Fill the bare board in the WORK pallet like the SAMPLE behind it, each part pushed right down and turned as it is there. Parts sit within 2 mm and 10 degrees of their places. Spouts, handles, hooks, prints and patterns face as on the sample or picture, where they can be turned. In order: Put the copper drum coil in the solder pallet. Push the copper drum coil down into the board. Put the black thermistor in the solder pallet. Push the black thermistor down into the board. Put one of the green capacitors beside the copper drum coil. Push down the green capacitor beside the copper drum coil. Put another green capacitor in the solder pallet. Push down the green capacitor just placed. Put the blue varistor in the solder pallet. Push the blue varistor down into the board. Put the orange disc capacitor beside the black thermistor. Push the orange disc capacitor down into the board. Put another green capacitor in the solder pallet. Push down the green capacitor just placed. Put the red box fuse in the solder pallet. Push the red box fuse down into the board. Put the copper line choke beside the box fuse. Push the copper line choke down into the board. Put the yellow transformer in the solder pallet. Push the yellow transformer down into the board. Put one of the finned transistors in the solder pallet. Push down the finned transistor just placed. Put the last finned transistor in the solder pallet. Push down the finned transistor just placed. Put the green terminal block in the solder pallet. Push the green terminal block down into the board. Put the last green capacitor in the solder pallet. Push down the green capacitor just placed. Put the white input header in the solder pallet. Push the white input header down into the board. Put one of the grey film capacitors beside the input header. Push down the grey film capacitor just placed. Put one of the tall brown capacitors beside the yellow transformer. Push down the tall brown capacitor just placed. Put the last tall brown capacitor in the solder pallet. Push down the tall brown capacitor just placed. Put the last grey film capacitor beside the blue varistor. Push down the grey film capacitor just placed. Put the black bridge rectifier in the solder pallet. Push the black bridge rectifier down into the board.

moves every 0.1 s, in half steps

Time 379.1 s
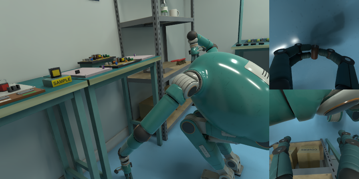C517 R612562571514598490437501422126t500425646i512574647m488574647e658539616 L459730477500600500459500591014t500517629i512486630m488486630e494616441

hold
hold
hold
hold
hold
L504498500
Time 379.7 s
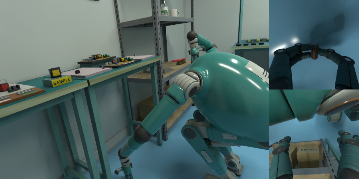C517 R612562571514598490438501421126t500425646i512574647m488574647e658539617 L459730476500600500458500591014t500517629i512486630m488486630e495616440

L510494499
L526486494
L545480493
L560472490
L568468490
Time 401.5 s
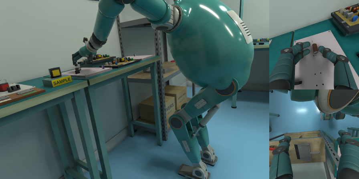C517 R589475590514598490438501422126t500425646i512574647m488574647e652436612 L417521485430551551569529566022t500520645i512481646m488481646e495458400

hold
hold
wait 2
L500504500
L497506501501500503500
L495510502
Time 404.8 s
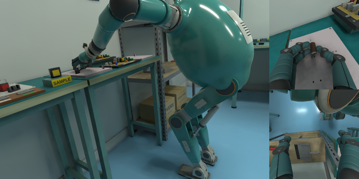C517 R589475590514598490438501422126t500425646i512574647m488574647e652436612 L414528487430550552570529566014t500514646i512481646m488484647e493470399

Lt500498500m500508499
Lt500501499
Lt500503498m500509498
Lt500504497m500511496
hold
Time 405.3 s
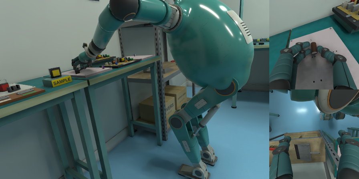C517 R589475590514598490438501422126t500425646i512574647m488574647e652436612 L414528487430549551569530566016t500517645i512481646m488486648e493470399

Lm500510496
Lt500498500m500510496
Lt500495502
L503500504t500496502
L503498502
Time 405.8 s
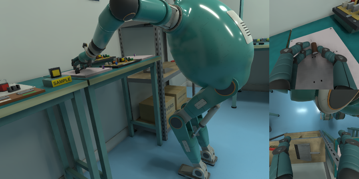C517 R589475590514598490438501422126t500425646i512574647m488574647e652436612 L414528487430549551569530566015t500517646i512481646m488488647e493470399

L502498501m500509496
L500496500
Lm500507497
Lm500506497
Lm500505498
Lm500504498
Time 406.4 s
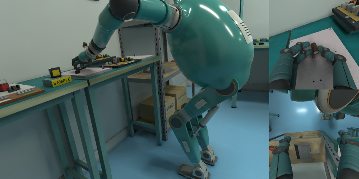C517 R589475590514598490438501422126t500425646i512574647m488574647e652436612 L414527487430550552569530566016t500518647i512481646m488490646e493470399

hold
hold
L500498500
L500496500
L500494500
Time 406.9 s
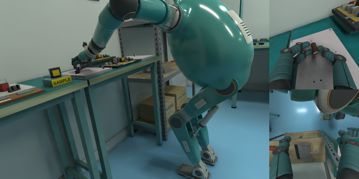C517 R589475590514598490438501422126t500425646i512574647m488574647e652436612 L414526487430550552569530566016t500518647i512481646m488489646e494470399

L500494500
L500492500
L500488500
L500486500
L500482500
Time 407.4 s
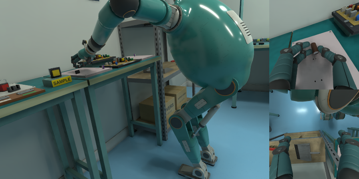C517 R589475590514598490438501422126t500425646i512574647m488574647e652436612 L414523487430550552569530566016t500518647i512481646m488489646e494468399

L500480500
L500482500
L500486500
L500490500
L500494500
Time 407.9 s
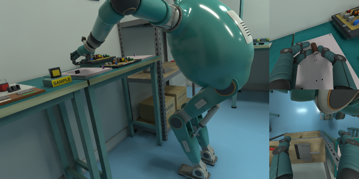C517 R589475590514598490438501422126t500425646i512574647m488574647e652436612 L414519487430550552569530566016t500518647i512481646m488489646e495466398

hold
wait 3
L500500500502498497500
L499500497503496490500
L497498496507492474500
L498498495512488458500e488470514
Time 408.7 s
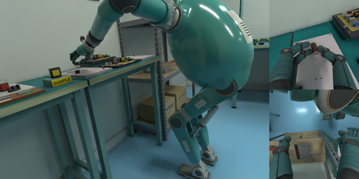C517 R589475590514598490438501422126t500425646i512574647m488574647e652436612 L414519486433554551569521569016t500518647i512481646m488489646e494464399

L499498497514484450500
L499498497513482448500
L500498496512478445500
L498498495511474440500
L497498496509470434500
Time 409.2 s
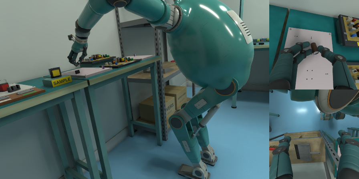C517 R589475590514598490438501422126t500425646i512574647m488574647e652436612 L414519485456576548555481581016t500518647i512481646m488489646e489459403

L497498496507468433500
L498498495504464436500
L497498496499464436500
L497498496497462436500
L497498496491462438500
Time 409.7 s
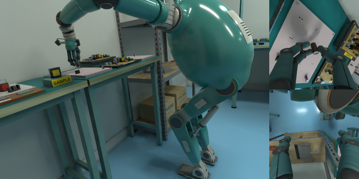C517 R589475590514598490438501422126t500425646i512574647m488574647e652436612 L414519483490590542512459590016t500518647i512481646m488489646e477457414

L497500494489464441500
L497502494487468449500
L497502496488474459500
L499500497491484475500
L499500497495494488500
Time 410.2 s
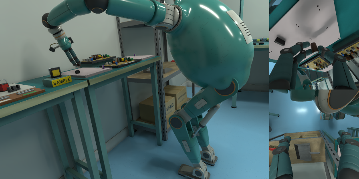C517 R589475590514598490438501422126t500425646i512574647m488574647e652436612 L414519482521591535468472591016t500518647i512481646m488489646e467458427

L500500500497498496500
hold
L500500500
hold
hold
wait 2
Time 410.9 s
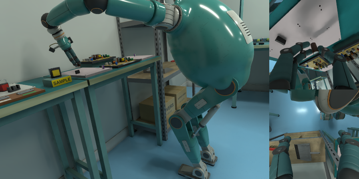C517 R589475590514598490438501422126t500425646i512574647m488574647e652436612 L414519482523591534466475590016t500518647i512481646m488489646e467458428

L499502497500494500500
L499504497501488503500
L501508498501484503500
L501510498499486502500
L499510497500492500500
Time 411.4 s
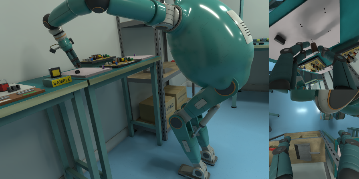C517 R589475590514598490438501422126t500425646i512574647m488574647e652436612 L414520481518591536457474586016t500518647i512481646m488489646e468458425

L500510500
L500508500
L500506500
L500502500
hold
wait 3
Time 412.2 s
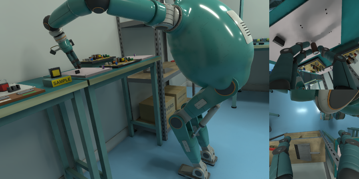C517 R589475590514598490438501422126t500425646i512574647m488574647e652436612 L414522481518591537456474586016t500518647i512481646m488489646e468458425

L500504500501498498500
L500508500501496498500
L500508500
hold
hold
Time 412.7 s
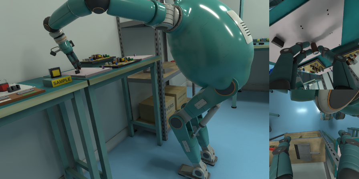C517 R589475590514598490438501422126t500425646i512574647m488574647e652436612 L414523481518591537455474585016t500518647i512481646m488489646e468458425

hold
L500500500501500498500
L500500500502500497500
hold
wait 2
L500504500
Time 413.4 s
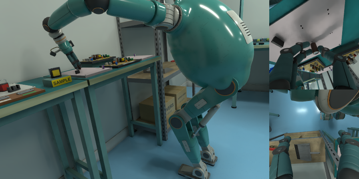C517 R589475590514598490438501422126t500425646i512574647m488574647e652436612 L414523481520590538454474585016t500518647i512481646m488489646e468459426

L500506500
L500508500
L500510500
hold
hold
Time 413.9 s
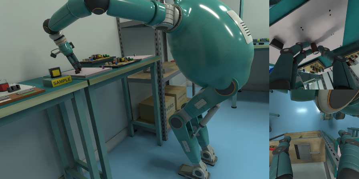C517 R589475590514598490438501422126t500425646i512574647m488574647e652436612 L414525481520590538454474585016t500518647i512481646m488489646e468459426

hold
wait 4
Lt500508499m500495499
Lt500506499
Lt500505498
Lt500503500m500494501
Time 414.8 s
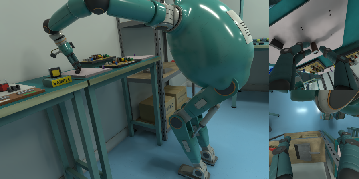C517 R589475590514598490438501422126t500425646i512574647m488574647e652436612 L414525481520590538454474585024t500524646i512481646m488485645e468459426

Lt500501500m500497501
Lt500499500m500498501
Lt500498500
Lt500498500
hold
Lt500499500
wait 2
L499496497
L497490496e501492503
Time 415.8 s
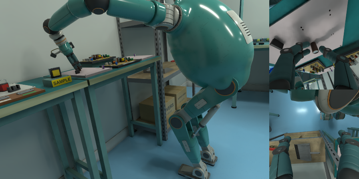C517 R589475590514598490438501422126t500425646i512574647m488574647e652436612 L414525481520590538454474585024t500522646i512481646m488482646e468459426

L497484494
L495480493
L496478491
L496474495
L498474499
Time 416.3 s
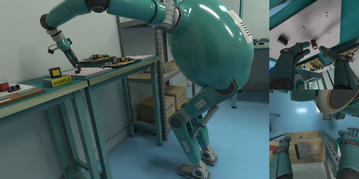C517 R589475590514598490438501422126t500425646i512574647m488574647e652436612 L412519479519590538454474585024t500522646i512481646m488482646e468457426

L502476501497500501500
L503484504490500506500
L506492510478502511500
L508496514465502517500
L511498517458500522500
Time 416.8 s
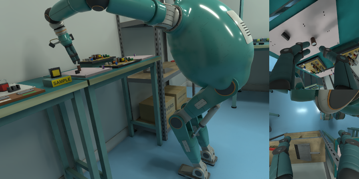C517 R589475590514598490438501422126t500425646i512574647m488574647e652436612 L413516481513596524456484589024t500522646i512481646m488482646e469456426

L509498517461500522500
L507498513471500516500
L505500507483500509500
L501500503493500505500
L500500500497500501500
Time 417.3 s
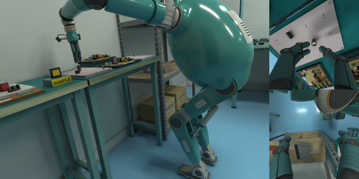C517 R589475590514598490438501422126t500425646i512574647m488574647e652436612 L415515483500600501457499590024t500522646i512481646m488482646e467454429

hold
hold
hold
hold
L500496500t500498500m500499500
L500492500500496500500
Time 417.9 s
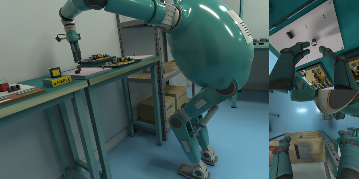C517 R589475590514598490438501422126t500425646i512574647m488574647e652436612 L415515483500600501457499590023t500522646i512481646m488482646e467454429

L500490500500482500500t500499500
L499492497500466500500m500499500
L499494497500444500500
L499498497500424500500e503494499
L500500496500414500500
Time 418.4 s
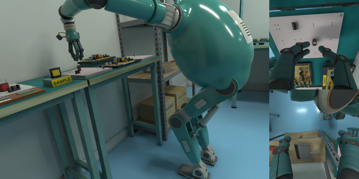C517 R589475590514598490438501422126t500425646i512574647m488574647e652436612 L415513483500600501420499560023t500521646i512481646m488480646e467454429

L500500496500412500500
L500506496498418499500
L499510497498430499500
L498516499500454500500
L500518500502476501500
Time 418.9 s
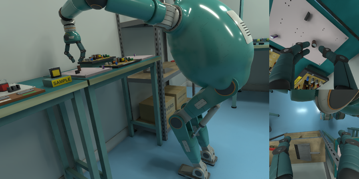C517 R589475590514598490438501422126t500425646i512574647m488574647e652436612 L415516482499600500400499504023t500521646i512481646m488480646e468454429

L501516498
L500512500
L500508500
hold
hold
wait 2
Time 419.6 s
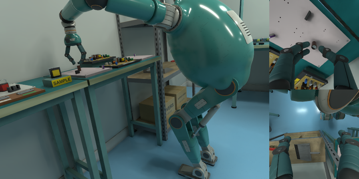C517 R589475590514598490438501422126t500425646i512574647m488574647e652436612 L415518482499600501400499502023t500521646i512481646m488480646e468455428

L500506500
L500516500498498499500
L501522498
L498524499
L498520499
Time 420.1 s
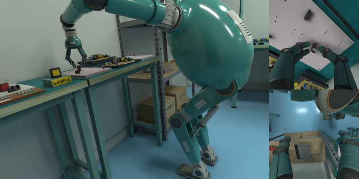C517 R589475590514598490438501422126t500425646i512574647m488574647e652436612 L415523481500600500400500501023t500521646i512481646m488480646e467455429

L500514500
hold
hold
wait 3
Lt500495500m500505501
hold
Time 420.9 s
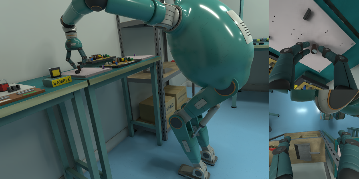C517 R589475590514598490438501422126t500425646i512574647m488574647e652436612 L415524481500600500400500501020t500519646i512481646m488482647e467456429

Lm500505500
Lm500506499
hold
Lt500499500m500507499
Lt500498499m500507499
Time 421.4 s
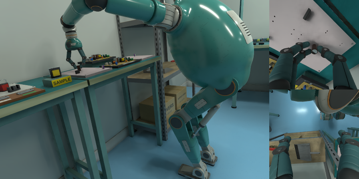C517 R589475590514598490438501422126t500425646i512574647m488574647e652436612 L415524481500600500400500501016t500517646i512481646m488487647e467456429

Lt500496499m500507499
Lt500495499m500508498
Lt500494498m500508497
Lt500494498
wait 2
L500498500
L500494500
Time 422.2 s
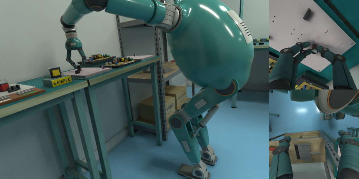C517 R589475590514598490438501422126t500425646i512574647m488574647e652436612 L415524481500600500400500501015t500516646i512481646m488488648e467456429

L500490500
L500488500
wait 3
L500500500
hold
hold
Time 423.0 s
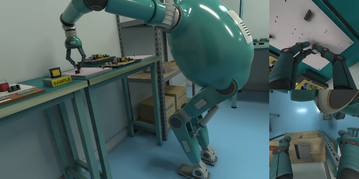C517 R589475590514598490438501422126t500425646i512574647m488574647e652436612 L415522481500600500400500501015t500516646i512481646m488488648e467455429

L500490500
L505480503
L524470511
L546466524
L578472541501502498500
